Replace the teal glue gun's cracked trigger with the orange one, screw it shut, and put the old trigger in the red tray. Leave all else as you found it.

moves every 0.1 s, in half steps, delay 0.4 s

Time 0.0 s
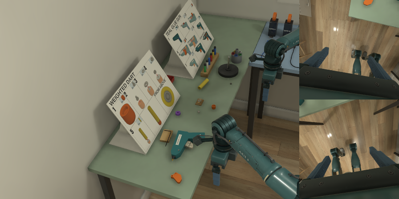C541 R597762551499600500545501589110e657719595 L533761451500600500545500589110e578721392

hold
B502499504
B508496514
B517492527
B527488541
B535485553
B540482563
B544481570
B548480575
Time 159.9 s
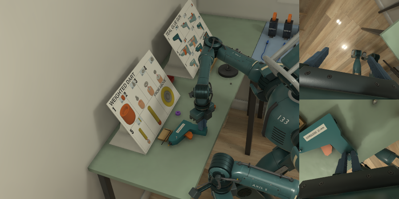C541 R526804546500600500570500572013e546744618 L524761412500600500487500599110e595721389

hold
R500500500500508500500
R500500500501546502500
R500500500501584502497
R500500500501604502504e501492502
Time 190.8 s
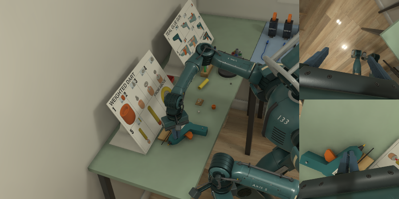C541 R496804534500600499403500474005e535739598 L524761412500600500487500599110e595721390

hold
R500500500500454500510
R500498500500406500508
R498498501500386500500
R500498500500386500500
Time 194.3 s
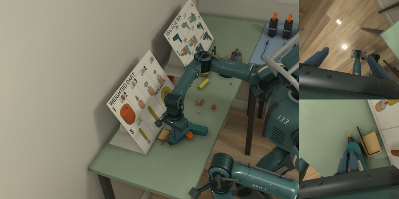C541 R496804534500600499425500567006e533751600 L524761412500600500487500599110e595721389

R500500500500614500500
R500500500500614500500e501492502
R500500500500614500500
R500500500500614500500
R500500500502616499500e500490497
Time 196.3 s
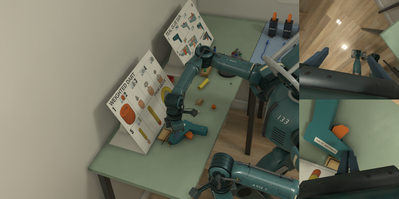C541 R496805534500600499514499401006e534743599 L524761412500600500487500599110e595721389

R500500500500614500500
R500500500502614499500e501482492
R500500500502614499500
R500500500502608499500
R500500500500570500500
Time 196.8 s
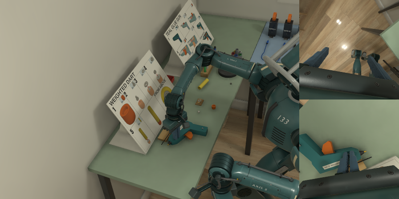C541 R496805534500600499422499437006e534741599 L524761412500600500487500599110e595721389

hold
R500500500500504500500
hold
R500500500500500500510
R500500500500500500507
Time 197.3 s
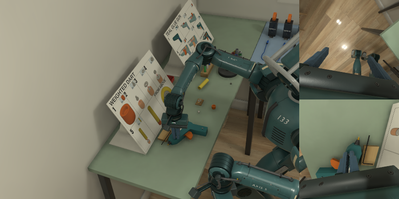C541 R496805534500600499403500523006e535737598 L524761412500600500487500599110e595721389

hold
hold
R500500500500492500500
R500498500500454500500
R500496500500414500500
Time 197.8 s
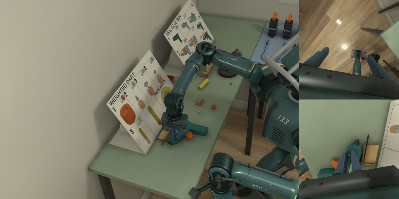C541 R496805534500600499403500525013e535737598 L524761412500600500487500599110e595721389

R501498502500392500500
R500500500498388501500
R500500500500388500500
R500500500500388500500e498508501
R500500500500388500500
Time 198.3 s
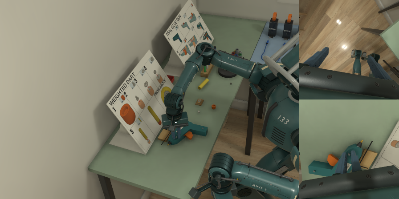C541 R496804534500600499401500484013e535738598 L524761412500600500487500599110e595721389

R500500500498388501500
R500500500498388501500
R500500500500388500500e500508503
R500500500500388500500
R499500498500388500500
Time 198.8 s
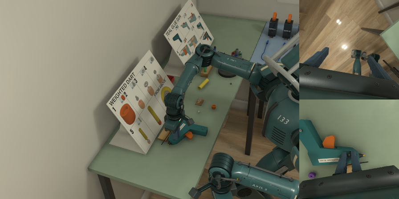C541 R496804534500600499462499408013e534741599 L524761412500600500487500599110e595721389

R500500500500388500500
R500500500499388498500e499502498
R500500500499388498500
R500500500498388501500
R502502499498388501500
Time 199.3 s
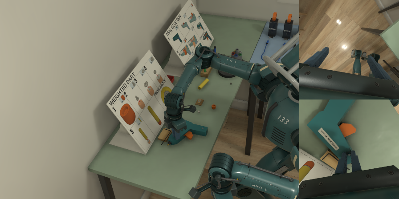C541 R496804534500600499558500419013e534744599 L524761412500600500487500599110e595721389

R500500500500388500500
R500500500500388500500
R500504500500396500496
R500504500500434500500
R500500500500474500496
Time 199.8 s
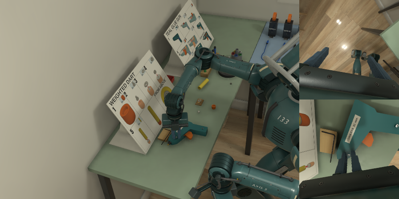C541 R496804534500600499600500507013e534746600 L524761412500600500487500599110e595721389

R500500500500496500497
hold
R500500500
R500500500500508500500e500490497
R500500500500546500500
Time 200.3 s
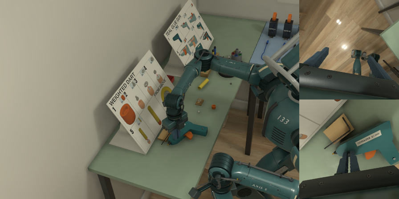C541 R496805534500600499578501563006e533748600 L524761412500600500487500599110e595721389

R500500500500586500504
R500500500500606500500
R500502500500610500500
R500502500500612500500
R500502500500614500500e502488499
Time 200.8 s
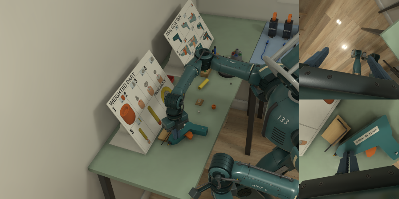C541 R496805534500600499590500544006e533747600 L524761412500600500487500599110e595721390

R500502500502612499500
R500502500502612499500
R500502500500612500500
R502502499500612500500
R503502500500612500500e502488499
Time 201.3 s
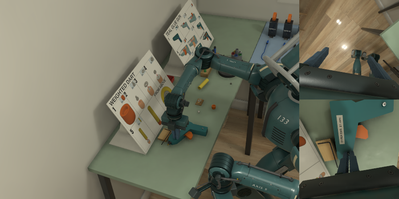C541 R496805534500600499585500447005e534746600 L524761412500600500487500599110e595721390

R500502500502612499500
R500502500502612499500
R500502500500612500500
R500502500500612500500
R500502500500612500500e502486496
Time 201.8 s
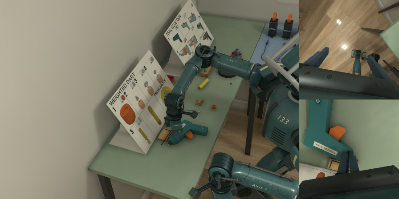C541 R496805534500600499500499400005e534743599 L524761412500600500487500599110e595721389

R500502500502612499500
R500502500500612500500
R500502500500612500500
R498502501500606500500
R498502501502568499500
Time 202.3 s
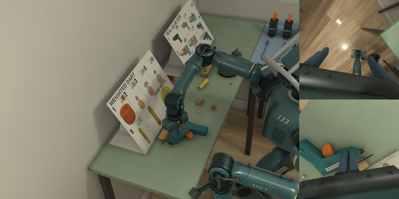C541 R496805534500600499415499447005e534741599 L525761412500600500487500599110e595721389

R497502500500526500500
hold
R500502500500500500500
R500502500500500500510
R500502500500500500509
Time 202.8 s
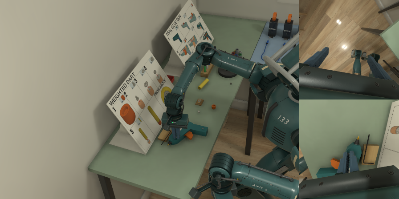C541 R496805534500600499403500524005e535738598 L525761412500600500487500599110e595721389

hold
hold
R498500501
R500482500
R502460499500498500540e506476498
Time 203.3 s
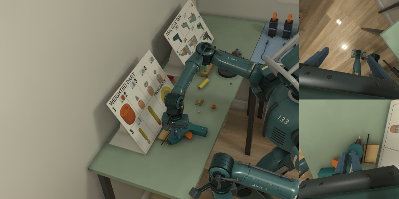C541 R496805534500600499403500526014e535738598 L525761412500600500487500599110e595721389

R509440492500498500540
R520430489500500500540
R529422485500500500536
R533420484
R533420481
R530426483
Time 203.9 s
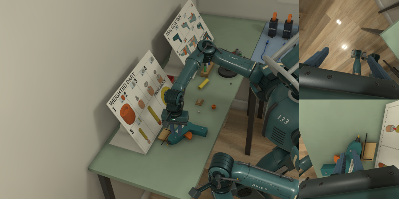C541 R497798534500600499403500525024e536734598 L524761412500600500487500599110e595721389

R520452489
R507482497
hold
hold
hold
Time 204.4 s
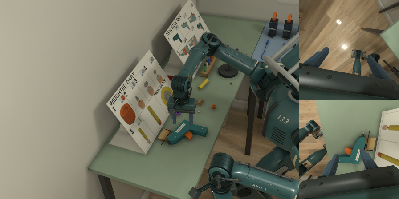C541 R505777530500600499403500525060e539725597 L524761412500600500487500599110e595721389

hold
hold
hold
hold
hold
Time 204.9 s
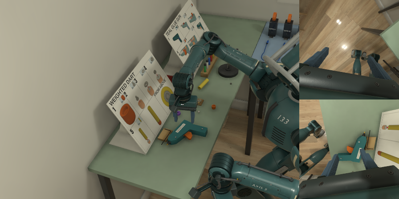C541 R506775529500600499403500525060e540724597 L524761412500600500487500599110e595721389

hold
hold
hold
hold
hold
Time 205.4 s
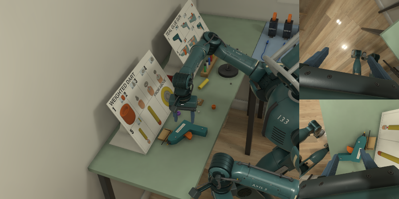C541 R506775529500600499403500525060e540724597 L524761412500600500487500599110e595721389

done
